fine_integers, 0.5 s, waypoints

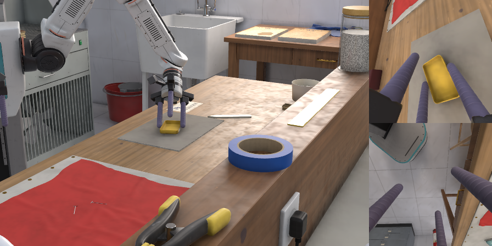R 434 33 104, 0 0 -100, 0 100 0, 116. L 373 595 38, 73 -23 -64, -56 -73 -39, 71. Camera 1926 205 590, -91 25 -33, 27 96 -1
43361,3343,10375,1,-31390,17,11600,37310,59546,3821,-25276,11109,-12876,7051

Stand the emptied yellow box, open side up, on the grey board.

43354,3345,10361,0,-31399,7,11600,37289,59651,3649,-25307,11125,-12784,6900
